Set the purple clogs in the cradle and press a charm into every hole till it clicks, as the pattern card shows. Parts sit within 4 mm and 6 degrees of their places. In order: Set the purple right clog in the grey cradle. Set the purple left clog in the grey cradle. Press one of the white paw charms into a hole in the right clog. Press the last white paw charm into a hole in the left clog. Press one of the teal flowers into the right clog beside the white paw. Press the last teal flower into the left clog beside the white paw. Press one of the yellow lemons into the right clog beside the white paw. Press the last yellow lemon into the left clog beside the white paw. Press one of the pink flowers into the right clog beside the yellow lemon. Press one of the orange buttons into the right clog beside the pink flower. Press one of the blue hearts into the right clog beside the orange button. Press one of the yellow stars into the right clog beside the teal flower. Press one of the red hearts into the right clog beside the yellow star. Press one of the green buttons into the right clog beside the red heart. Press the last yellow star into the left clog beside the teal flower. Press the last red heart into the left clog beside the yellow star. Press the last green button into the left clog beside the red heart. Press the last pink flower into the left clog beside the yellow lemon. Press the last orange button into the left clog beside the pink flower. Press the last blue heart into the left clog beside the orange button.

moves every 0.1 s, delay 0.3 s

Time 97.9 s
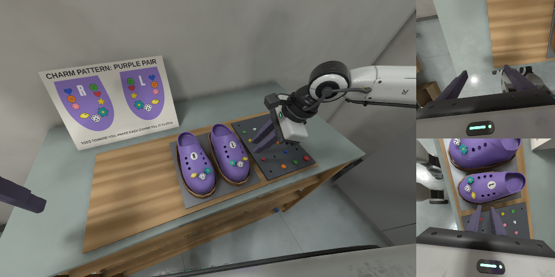C549 R540603333475596514508488599025e618523283 L401581271500600500594500533110e362535211 E493549

R514509524495516495500
R514510524495516495500
R514511523495516494500
R513512523496516494500e479499516
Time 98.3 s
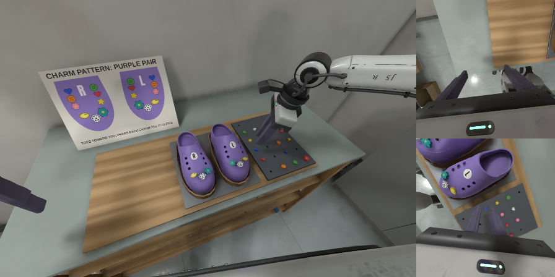C549 R547607343485598508531497595025e611523290 L401581271500600500594500533110e362535211 E493549

R511514522497516494500
R509515518497515495500
R508516513498512495500
R505512507499507497500
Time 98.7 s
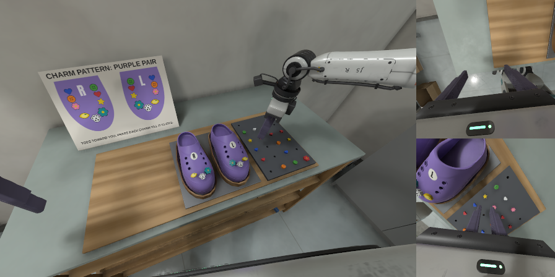C549 R553612354494600503554501584025e602524297 L401581271500600500594500533110e362535211 E493549

R501506502
hold
R500500500
hold
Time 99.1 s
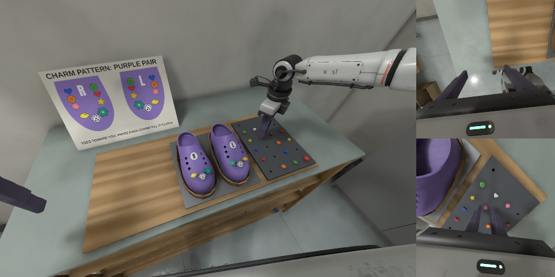C549 R555618358500600499566501575025e597527300 L401581271500600500594500533110e362535211 E493549

hold
hold
R500505500
R500511500
R500512500
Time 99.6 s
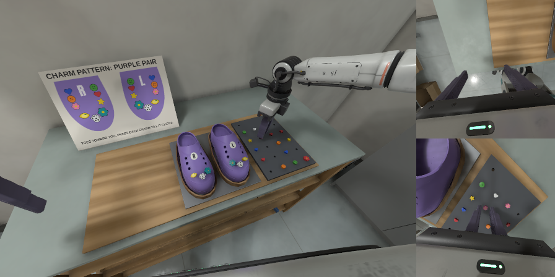C549 R555618358500600500566500575025e597526300 L401581271500600500594500533110e362535211 E493549

R500510500
R500506500
hold
hold
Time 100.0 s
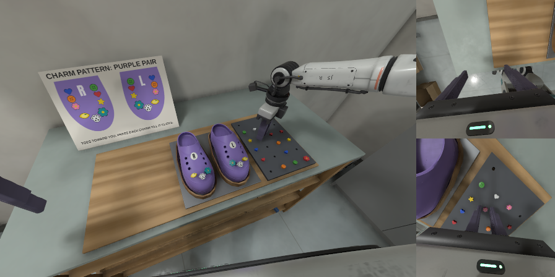C549 R555622358500600500566500575025e597528301 L401581271500600500594500533110e362535211 E493549

R500500499500500500475
hold
hold
hold
hold
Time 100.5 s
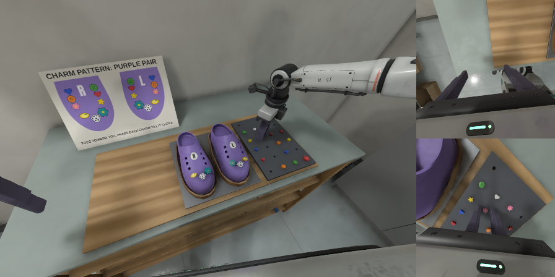C549 R555623358500600500566500575015e597529301 L401581271500600500594500533110e362535211 E493549

hold
R500492500
R499482500501500499509
R494470496503500498500
R488461491504499498500
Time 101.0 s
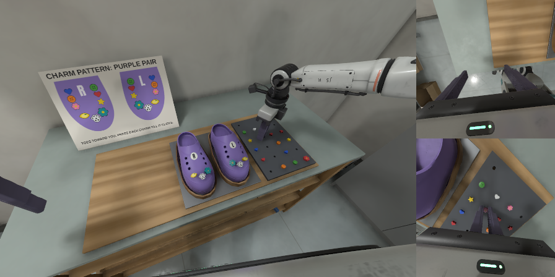C549 R555622358500600500566500575013e597528301 L401581271500600500594500533110e362535211 E493549

R480460485504499497500
R473464480504500497500e495474496
R467470476504499497500
R465475473504499497500
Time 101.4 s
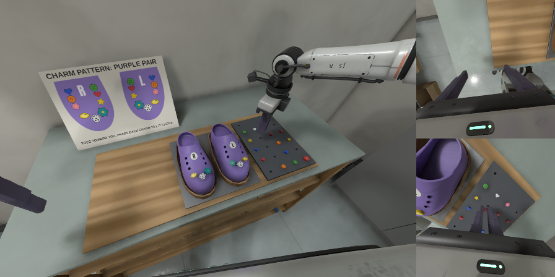C549 R550606354503600506565493576013e599520298 L401581271500600500594500533110e362535211 E493549

R463480472505499497500
R461483472505499497500
R460486471504499497500
R460488471504499497500e466481505
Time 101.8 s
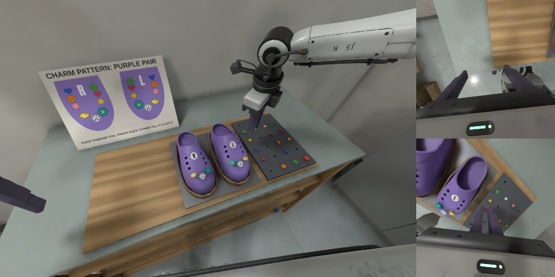C549 R537595344507599513564485576014e595511298 L401581271500600500594500533110e362535211 E493549

R460491471505500497500
R460493470505500497500
R459495470504499497500
R458497471504499497500
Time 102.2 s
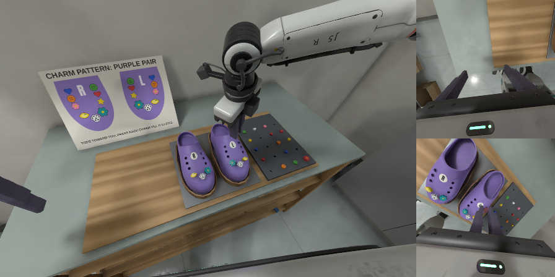C549 R516589330513597522562475574014e578501300 L401581271500600500594500533110e362535211 E493549

R458500471505499497500
R459504472505499498500
R461510474505499498500e448499492
R465515478504499498500
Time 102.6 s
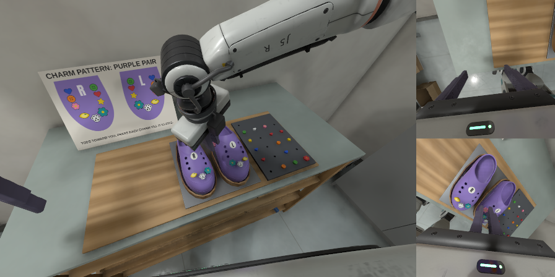C549 R498588317518594529559466573014e556497301 L401581271500600500594500533110e362535211 E493549

R476519488503499498500
R488520497502499499500
R497514501
R500506501501500500500
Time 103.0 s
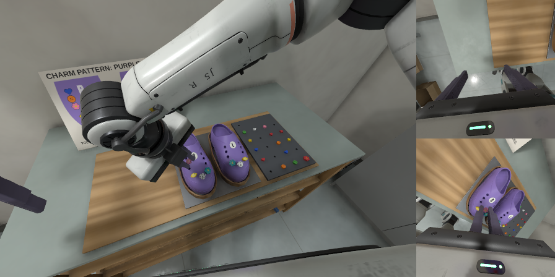C549 R484593308521591535557460571014e539498298 L401581271500600500594500533110e362535211 E493549

hold
R500500501500500500500
hold
hold
